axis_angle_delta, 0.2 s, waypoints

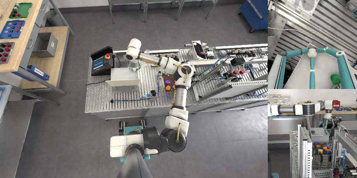R 649 -56 102, 0 0 -100, -100 1 0, 28, tips 0 -21 200, 18 10 200, -18 10 199. Camera 108 -10 978, 36 -3 -93, -8 -100 0

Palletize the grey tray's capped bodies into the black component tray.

position: 0.0 0.0 -0.1; rotation: -0.65 -0.54 -0.54 0.2; gripper: 0.7; thumb: 0.0 0.8 -0.2; index: -0.8 -0.5 -0.3; middle: 0.8 -0.5 -0.2
